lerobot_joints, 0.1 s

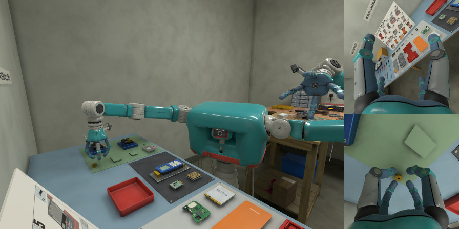R joints 99 54 -67 47 91 -102 -48, 633 -371 47, 0 0 -100, 45 89 0, 33, tips 0 -23 123, 23 0 123, 0 23 123, -23 0 123. L joints 23 93 64 132 -78 90 -53, 331 353 311, 90 -23 -38, -29 -95 -9, 126, tips 0 73 123, 73 0 123, 0 -73 123, -73 0 123. Torso joints 217. Base. Camera 1009 318 370, -79 -58 -20, -59 81 -2
{"right_j1.pos": 98.7, "right_j2.pos": 53.7, "right_j3.pos": -66.8, "right_j4.pos": 47.3, "right_j5.pos": 90.5, "right_j6.pos": -102.1, "right_j7.pos": -47.7, "right_grip.pos": 26, "right_thumb_x.pos": 0.0, "right_thumb_y.pos": -23.1, "right_thumb_z.pos": 122.9, "right_index_x.pos": 22.9, "right_index_y.pos": 0.0, "right_index_z.pos": 123.2, "right_middle_x.pos": 0.0, "right_middle_y.pos": 23.1, "right_middle_z.pos": 123.1, "right_ring_x.pos": -23.1, "right_ring_y.pos": 0.0, "right_ring_z.pos": 122.9, "left_j1.pos": 22.7, "left_j2.pos": 92.9, "left_j3.pos": 64.2, "left_j4.pos": 132.0, "left_j5.pos": -78.0, "left_j6.pos": 89.9, "left_j7.pos": -53.4, "left_grip.pos": 100, "left_thumb_x.pos": 0.0, "left_thumb_y.pos": 72.7, "left_thumb_z.pos": 123.1, "left_index_x.pos": 72.8, "left_index_y.pos": 0.0, "left_index_z.pos": 123.1, "left_middle_x.pos": 0.0, "left_middle_y.pos": -72.8, "left_middle_z.pos": 123.1, "left_ring_x.pos": -72.8, "left_ring_y.pos": 0.0, "left_ring_z.pos": 123.1, "t1.pos": 217.2, "forward.pos": 0.0, "left.pos": 0.0, "turn_left.pos": 0.0}

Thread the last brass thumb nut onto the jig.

{"right_j1.pos": 98.6, "right_j2.pos": 54.4, "right_j3.pos": -66.6, "right_j4.pos": 48.7, "right_j5.pos": 90.7, "right_j6.pos": -102.3, "right_j7.pos": -47.0, "right_grip.pos": 26, "right_thumb_x.pos": 0.0, "right_thumb_y.pos": -23.2, "right_thumb_z.pos": 122.9, "right_index_x.pos": 22.3, "right_index_y.pos": 0.0, "right_index_z.pos": 122.7, "right_middle_x.pos": 0.0, "right_middle_y.pos": 23.2, "right_middle_z.pos": 123.1, "right_ring_x.pos": -23.2, "right_ring_y.pos": 0.0, "right_ring_z.pos": 122.9, "left_j1.pos": 22.9, "left_j2.pos": 92.8, "left_j3.pos": 64.7, "left_j4.pos": 132.1, "left_j5.pos": -77.6, "left_j6.pos": 90.4, "left_j7.pos": -53.3, "left_grip.pos": 100, "left_thumb_x.pos": 0.0, "left_thumb_y.pos": 72.7, "left_thumb_z.pos": 123.1, "left_index_x.pos": 72.8, "left_index_y.pos": 0.0, "left_index_z.pos": 123.1, "left_middle_x.pos": 0.0, "left_middle_y.pos": -72.8, "left_middle_z.pos": 123.1, "left_ring_x.pos": -72.8, "left_ring_y.pos": 0.0, "left_ring_z.pos": 123.1, "t1.pos": 217.0, "forward.pos": 20.1, "left.pos": 0.0, "turn_left.pos": 0.0}
